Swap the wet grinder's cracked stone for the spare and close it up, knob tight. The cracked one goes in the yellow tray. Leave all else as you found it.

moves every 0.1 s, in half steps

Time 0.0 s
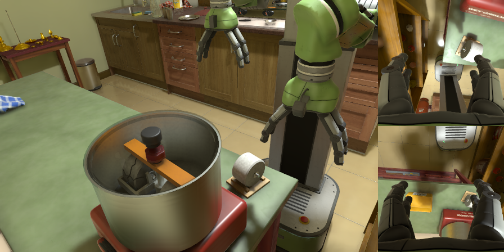C533 R522568449500600500581500442126t518426647i518574647m482574647r482426647e558534511 L554587361500600500419500559126t518574647i518426647m482426647r482574647e606540416

R501500502 L501498502t500499500i500501500m500501500r500499500
R504498498498502501500t500506500i500494500m500494500r500506500 L508496508t500494500i500506500m500506500r500494500
R505496491494504502500t500512500i500489500m500489500r500511500 L515494515t500488500i500512500m500512500r500488500
R510492476491512504500t500511500i500489500m500489500r500511500 L532492530500502500500t500489500i500512500m500512500r500488500
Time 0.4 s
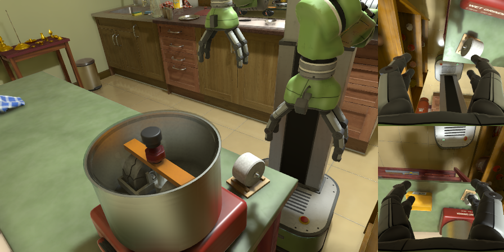C533 R522568447499600497580499439114t518435647i518565647m482565647r482435647e558535511 L556586363500600500419500559114t518565647i518435647m482435647r482565647e607540418

R514486457489522505500t500509499i500490499m500490499r500510499 L551486548500504500500t500491500i500511500m500511500r500489500
R520482439488530503500t500506500i500489500m500489500r500511500 L563484562500504500500t500494500i500511500m500511500r500489500
R522480428491536499500t500505500i500489500m500489500r500511500 L570482568500504500500t500495500i500511500m500511500r500489500
R523480421492538497500t500505500i500488500m500488500r500512500 L573482569502504499500t500495500i500511500m500511500r500489500
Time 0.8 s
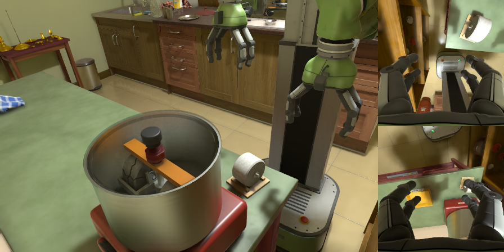C533 R526564433496600491563496422093t518443647i518552647m482552647r482448647e555537504 L570583376499600499421500561092t518556647i518449647m482449647r482551647e618543430

R523478421492536497500t500507500i500489500m500489500r500511500 L573482569502504499500t500493500i500511500m500511500r500489500
R523478421496536495500t500508500i500489500m500489500r500511500 L573482569501504497500t500492500i500511500m500511500r500489500
R521478420500538494500t500508500i500488500m500488500r500512500 L573482569501504497500t500491500i500512500m500512500r500488500
R521478420501538493500t500509500i500488500m500488500r500512500 L570482568501504497500t500491500i500512500m500512500r500488500
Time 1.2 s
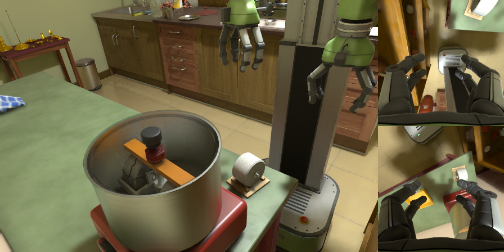C533 R530561417497600491542493410073t518452647i518540647m482540647r482460647e551533489 L583579389499600499423500563072t518548647i518460647m482460647r482540647e632541445

R521478422504536494500t500509500i500488500m500488500r500512500 L566484563504504498500t500491500i500512500m500512500r500488500
R521480422507536495500t500509500i500489500m500489500r500512500 L554486551504504498500t500492500i500512500m500512500r500488500
R521482420507538495500t500511500i500495500m500495500r500505500 L536492535t500489500i500506500m500506500r500494500
R521482420505538496500t500512500i500495500m500495500r500505500 L519496520t500488500i500506500m500506500r500494500
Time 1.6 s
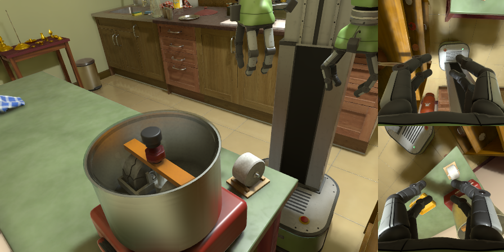C533 R536556398499600498511498401046t518466647i518528647m482528647r482473647e549524471 L595576400499600500424500565045t518534647i518474647m482474647r482526647e642538456

R521482420504536498500i500499500m500499500r500501500 Lt500488500
R521484422502536499500t500509498i500483496m500483496r500516496e500466422 Lt500496499i500509498m500509498r500491498
R521484422499538498500t500502500i500499500m500499500r500501500e502466428 Lt500485495i500524491m500524491r500476491
R520484424497538499500t500507499i500492498m500492498r500508498e503466434 Lt500497499i500503499m500503499r500497499
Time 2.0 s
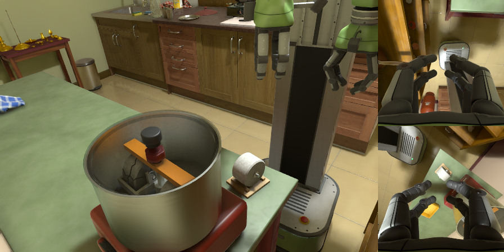C533 R540553380500600501483501401030t518474646i518520646m482520646r482480646e549516454 L595576401500600500424500565015t518520644i518489643m482489643r482511643e642538457

R521486426498536501500t500500501i500507501m500507501r500494501e504466438 Lt500489498i500509497m500509497r500491497
R516488441496528502500i500505501m500505501r500495501e504472448 Lt500504502i500487504m500487504r500513504
R510492461496520500500e501482467
R505496481497510499500
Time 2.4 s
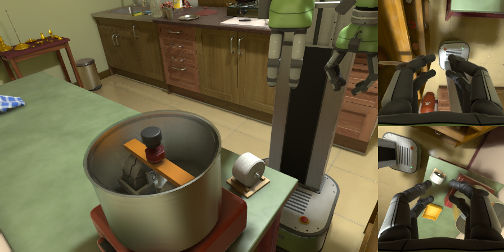C533 R544551368500600501465501406034t518475647i518525647m482525647r482476647e550509443 L595576401500600500424500565026t518522646i518480646m482480646r482520646e642538457

R500498496497504499500 Lt500502501
hold
hold
hold
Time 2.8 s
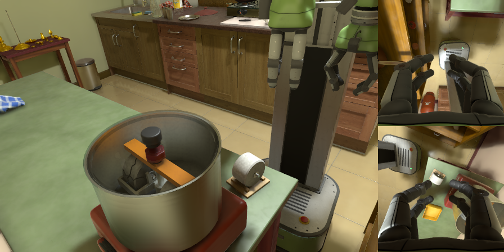C533 R544551368500600500464500407034t518475647i518525647m482525647r482475647e550509442 L595576401500600500424500565030t518523647i518477646m482477646r482523646e642538457

hold
hold
R500498504 L500498504
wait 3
B503498500
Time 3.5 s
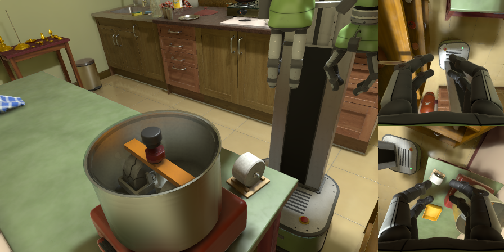C533 R544551368500600500464500407034t518475647i518525647m482525647r482475647e550509442 L595576401500600500424500565030t518523647i518477646m482477646r482523646e643538457

B510494499
B520488498
B530482497
B538477496
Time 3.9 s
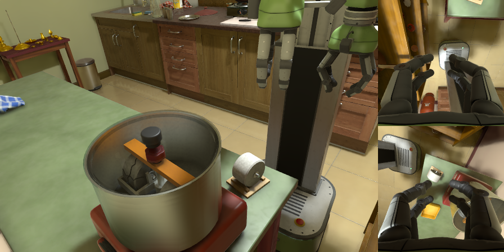C533 R536550365499600500464499407034t518475647i518525647m482525647r482475647e541509439 L588576398499600500424499566030t518523647i518477646m482477646r482523646e634538453

B545474496
B549471496
B551470495
B551470495
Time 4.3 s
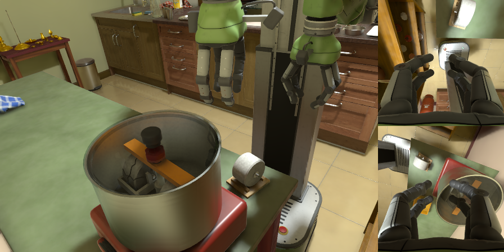C533 R510551356500600500463500407034t518475647i518525647m482525647r482475647e518509430 L562576388500600501425500567030t518523647i518477646m482477646r482523646e611538443

B549471495
B545473496
B539477496
B532481497
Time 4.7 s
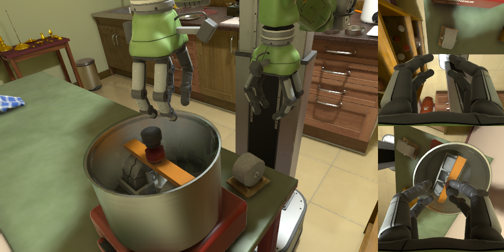C533 R487551348500600500461500408034t518475647i518525647m482525647r482475647e497509422 L540576379500600500426500568030t518523647i518477646m482477646r482523646e590538434

B523486498
B513492499
hold
hold
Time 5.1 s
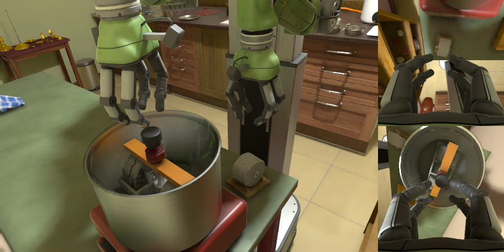C533 R479551345501600500461500408034t518475647i518525647m482525647r482475647e489509420 L532576377500600501427500568030t518523647i518477646m482477646r482523646e582537431

hold
hold
hold
hold
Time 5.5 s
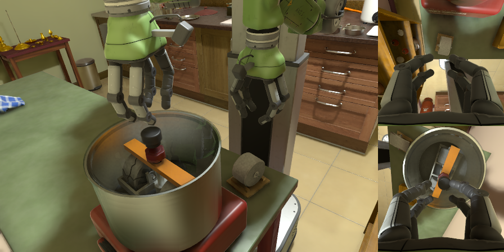C533 R481551346500600500461500408034t518475647i518525647m482525647r482475647e489509420 L534576377500600500427499568030t518523647i518477646m482477646r482523646e582538431

hold
hold
hold
L502498506
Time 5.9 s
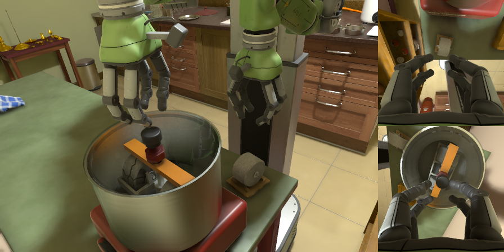C533 R480551346500600500461500408034t518475647i518525647m482525647r482475647e489509420 L532576377500600500427500568030t518523647i518477646m482477646r482523646e582538431

hold
L497500503
hold
hold
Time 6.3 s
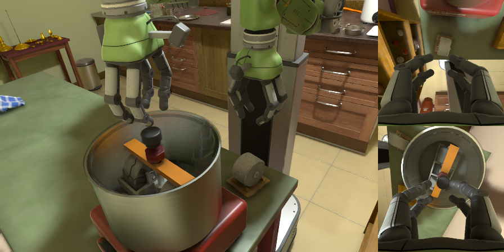C533 R480551346500600500461500408034t518475647i518525647m482525647r482475647e489509420 L533576377500600500427500568030t518523647i518477646m482477646r482523646e582538431

hold
hold
hold
R500498504
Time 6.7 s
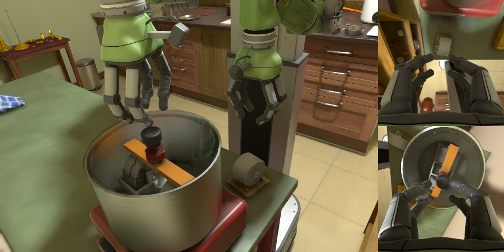C533 R480551346500600500461500408034t518475647i518525647m482525647r482475647e489509420 L533576377500600500427500568030t518523647i518477646m482477646r482523646e582538431

R499504503
R501514497
R502526495
R505538496
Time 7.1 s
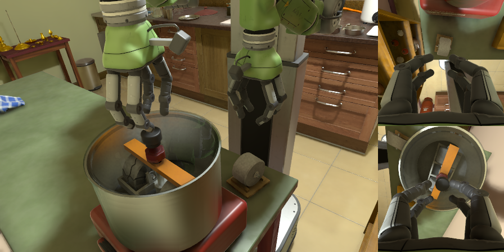C533 R480554345500600500461500408034t518475647i518525647m482525647r482475647e489511419 L532576377500600500427500568030t518523647i518477646m482477646r482523646e582538431

R504540498t500505500i500495500m500495500r500505500
R501532502
R499518503t500505500i500495500m500495500r500505500
Rt500505500i500495500m500495500r500505500
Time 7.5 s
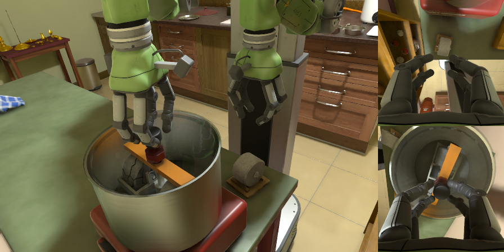C533 R481561344500600500461500408026t518479647i518521647m482521647r482479647e490516419 L533576377500600500427500568030t518523647i518477646m482477646r482523646e582538431

R500500504t500505500i500495500m500495500r500505500
Rt500505500i500495500m500495500r500505500
Rt500505500i500495500m500495500r500505500
Rt500505500i500499500m500499500r500505500
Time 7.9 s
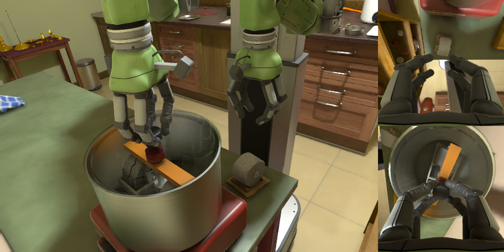C533 R481561344500600500461500408015t518486647i518516647m482516647r482485647e490516419 L533576377500600500427500568030t518523647i518477646m482477646r482523646e582538431

Rt500503498i500495498m500495498r500505498
Rt500507496i500488495m500488495r500511495
Rt500510495i500482492m500482492r500516493
Rt500510496
hold
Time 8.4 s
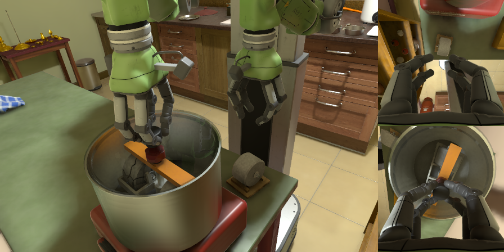C533 R481562344500600500461500408011t519487646i518513646m482514646r482487646e490516419 L532576377500600500427500568030t518523647i518477646m482477646r482523646e582538431

Ri500486494m500485494r500515493
hold
hold
hold
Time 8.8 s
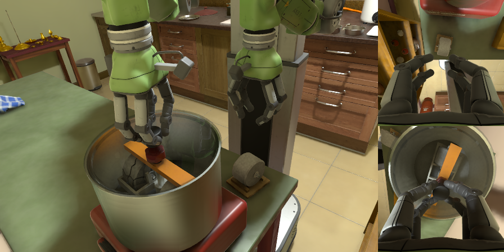C533 R481562344500600500461500408010t519487646i518514646m482513646r482487646e490516419 L533576377500600500427500568030t518523647i518477646m482477646r482523646e582538431

R499482503
R498466505
R488446512500504500500
R471436523500508500500 L499498503
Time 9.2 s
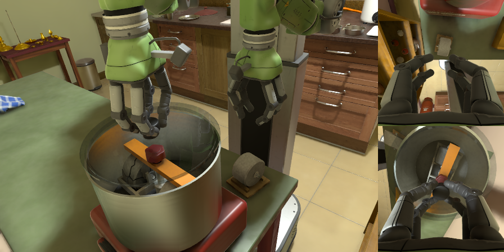C533 R479556345500600500460500408010t519487646i518514646m482513646r482487646e489513419 L533576377500600501427500568030t518523647i518477646m482477646r482523646e582538431

R445454540500510500500 L493492499498502501500
R423482554500510500500 L482484493497504503500
R411498561500510500500 L464472482493506505500
R409500562500508500500 L446460470492510506500
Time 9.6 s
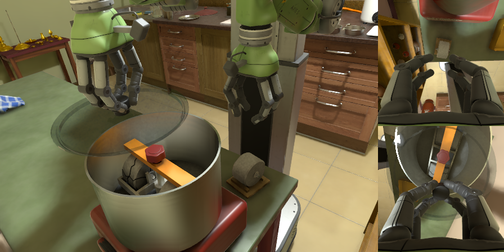C533 R465550355500600499453499412010t519487646i518514646m482513646r482487646e483511427 L529573375498600498429500570030t518523647i518477646m482477646r482523646e580537428

R411500561503508501500 L436452462490512508500
R413500561503510501500 L430450458490514508500
R414500560503510501500 L429454456494514507500
R413502561500508500500 L426460453495514504500
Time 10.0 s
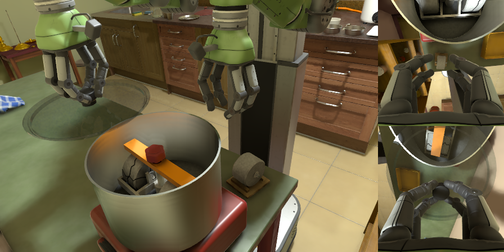C533 R448550366500600500448500415010t519487646i518514646m482513646r482487646e475512435 L515564366493600494435500576030t518523647i518477646m482477646r482523646e569532418

R414510560500510500500 L421470451499514498500
R418524558501510502500 L418478450504514494500
R430548549503510501500e476520525 L416486449506518493500e452480459
R445570538502512499500e481534521 L417492448504522494500e417468433
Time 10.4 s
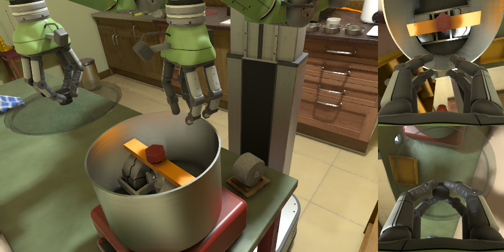C533 R427556379500600500441500419010t519487646i518514646m482513646r482487646e469516441 L496558354496600496445501584030t518523647i518477646m482477646r482523646e553524404

R468588527500512500500e489552515 L423498450506524493500e420462438
R485598515501510502500 L435502458504522494500
R493600509501508502500 L461504473501518497500
R497600508498508501500 L485506489499512503500
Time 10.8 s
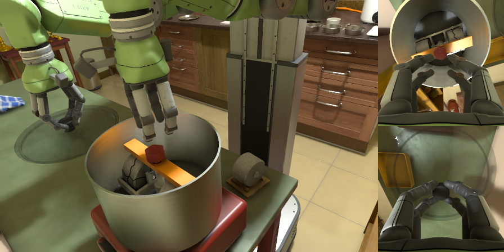C533 R422577383501600501435501424010t519487646i518514646m482513646r482487646e467528444 L482559345501600501459500591030t518523647i518477646m482477646r482523646e538517393

R497600508498508501500 L497506499499506503500e499494498
R499600507499508503500 Le502494499
R498600505499506503500
R499602503498504501500
